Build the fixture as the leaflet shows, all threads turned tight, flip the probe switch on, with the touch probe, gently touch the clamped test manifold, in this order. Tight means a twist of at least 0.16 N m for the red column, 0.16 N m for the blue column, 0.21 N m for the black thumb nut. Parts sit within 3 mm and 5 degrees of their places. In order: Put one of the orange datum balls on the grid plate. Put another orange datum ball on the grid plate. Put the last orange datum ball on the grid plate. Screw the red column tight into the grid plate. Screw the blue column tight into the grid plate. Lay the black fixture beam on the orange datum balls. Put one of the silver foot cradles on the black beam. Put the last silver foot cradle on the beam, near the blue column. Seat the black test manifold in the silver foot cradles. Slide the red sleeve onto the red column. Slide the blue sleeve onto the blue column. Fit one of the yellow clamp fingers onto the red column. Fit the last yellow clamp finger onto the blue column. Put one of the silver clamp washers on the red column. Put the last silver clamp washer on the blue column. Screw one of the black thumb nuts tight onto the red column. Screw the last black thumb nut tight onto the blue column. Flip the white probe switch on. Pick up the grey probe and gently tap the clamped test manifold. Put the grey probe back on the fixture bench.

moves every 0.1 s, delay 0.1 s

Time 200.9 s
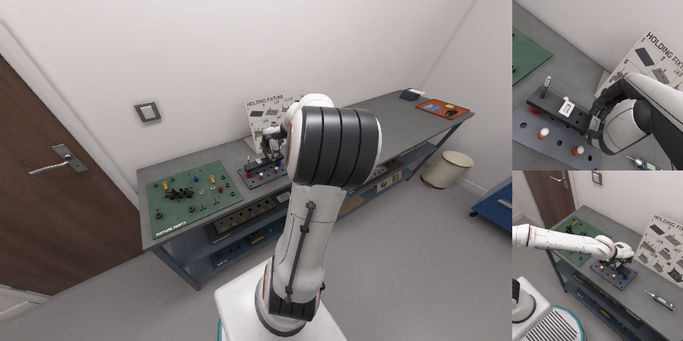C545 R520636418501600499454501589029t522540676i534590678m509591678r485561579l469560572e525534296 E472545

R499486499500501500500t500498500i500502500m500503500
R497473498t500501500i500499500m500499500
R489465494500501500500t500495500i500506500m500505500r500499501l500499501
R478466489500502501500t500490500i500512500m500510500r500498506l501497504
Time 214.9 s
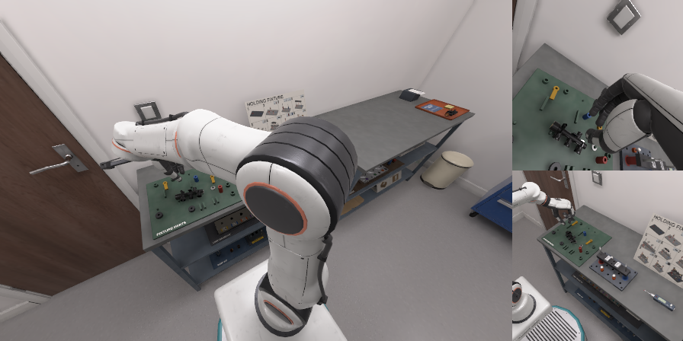C545 R423621372512599507473496596018t521544677i534590679m509577678r486557594l469555585e512532282 E472545

R501499500t500505500i500493500
Rt500505500i500493500
Rt500505500i500493500
R502503499501500501500t500498500i500503499m500511500
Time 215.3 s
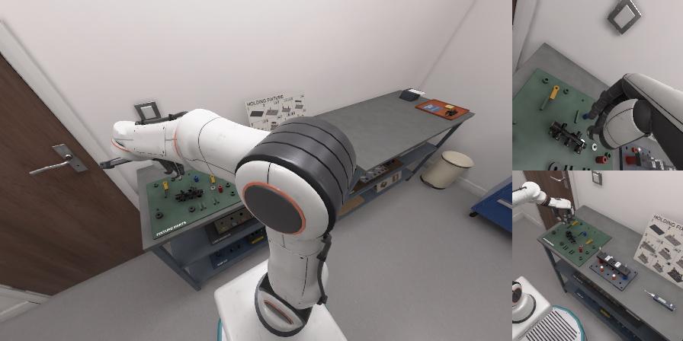C545 R423621372513599507473497596006t522551677i534581679m509573678r486557594l470555585e512532282 E472545

R504512497503501502500t500491500i500512500m500517500
R507522495505502502500t500485500i499513499m500518499
R509531493507503503500t500482500i500518500m500519500
R509534493507503503500t500482500i500518500m500518500
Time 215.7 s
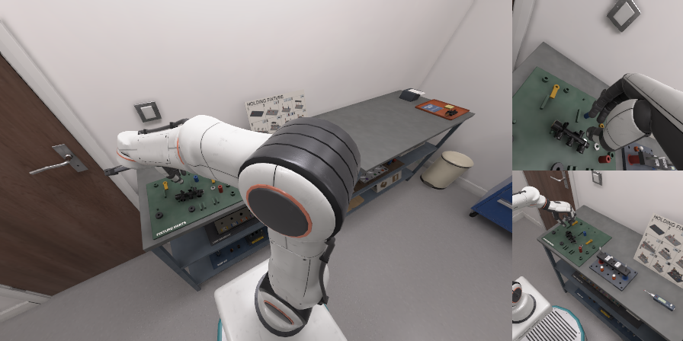C545 R424627371511599511474492596023t521544677i534589678m509589678r486557594l470555585e513532281 E472545

R507530494505501502500t500486500i501516500m500515500
R504520497503500501500m500508500
R502510499i500503500
hold
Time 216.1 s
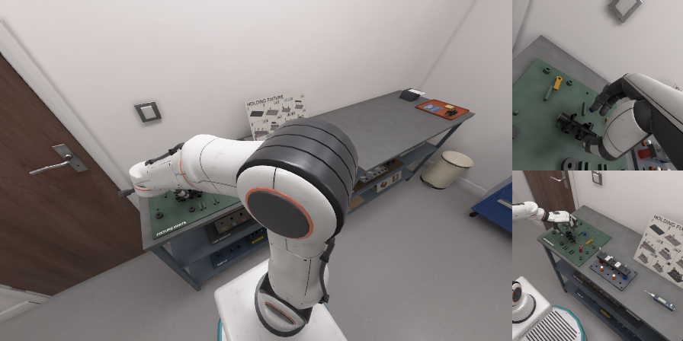C545 R426639369508598519477483596060t521526677i534608678m509608678r486557594l470555585e512532281 E472545

hold
hold
R502508502500501500500
R502518504500502499500
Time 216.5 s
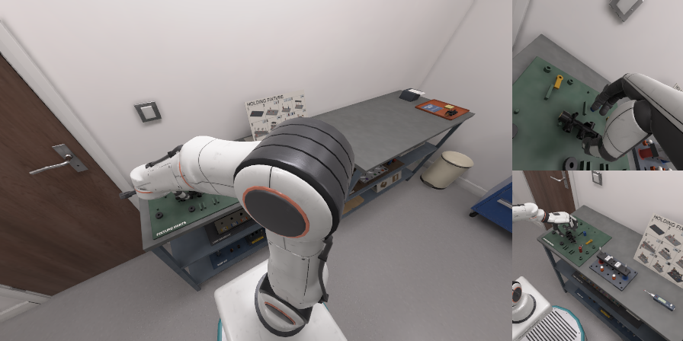C545 R426641369508598519478483596062t521525677i534608678m509608678r486557594l470555585e511532282 E472545

R502522504
R502519503501501499500
R502516503
R502514502
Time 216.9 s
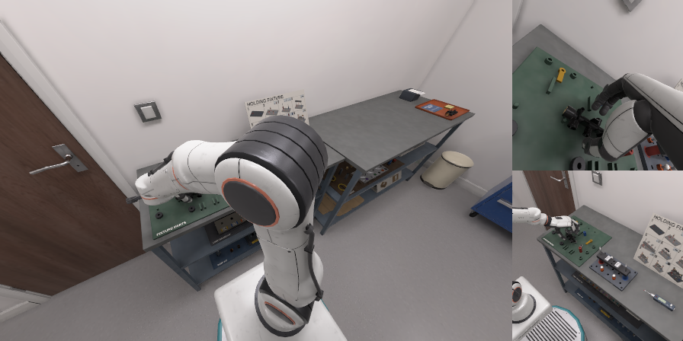C545 R426649371510598519479483596062t521525677i534608678m509608678r486557594l470555585e506533284 E472545

R503508501500500500500
hold
hold
Rt500504500i500497500m500497500
Rt500507500i500495500m500495500
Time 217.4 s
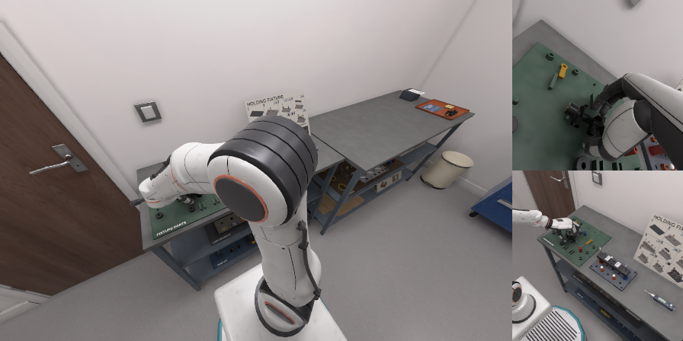C545 R427652371510598519479483596062t521525677i534608678m509608678r486557594l470555585e504534286 E472545

Ri500495500
Rt500505500i500495500m500495500
Rt500504500i500495500m500495500
Rt500504500i500494500m500495500
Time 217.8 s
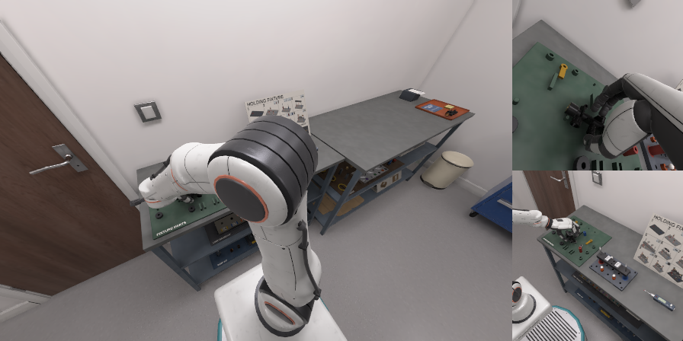C545 R427652371510598519479483596050t522531677i534603678m509603678r486557594l470555585e504534286 E472545

Rt500499500i500494500m499500500
Ri500494500m500501500
Ri500494500
Ri500494500
